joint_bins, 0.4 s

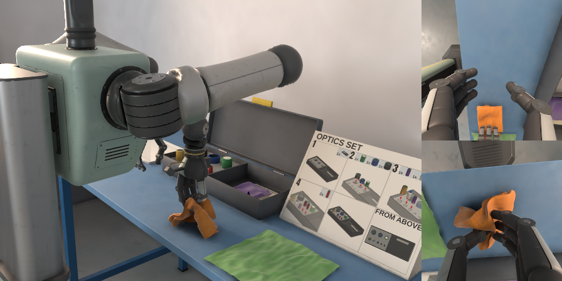R joints 101 11 -114 119 -65 -1 109, 374 -16 80, -1 1 -100, 6 100 1, 1, tips 0 -7 142, 23 7 145, 0 11 146, -23 7 145. L joints 111 49 -117 134 -73 2 -13, 386 222 136, -1 0 -100, 100 -8 -1, 52, tips 0 36 145, 23 -34 147, 0 -34 147, -23 -34 147. Torso joints 791. Base. Camera -415 -899 647, 66 69 -30, 72 -69 2

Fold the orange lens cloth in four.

121 127 123 124 131 120 124 0 128 128 128 128 128 128 128 128 128 128 128 128 128 128 128 128 128 128 128 107 128 128 128 128 128 128 128 128 128 128 128 128 128 128 128 128
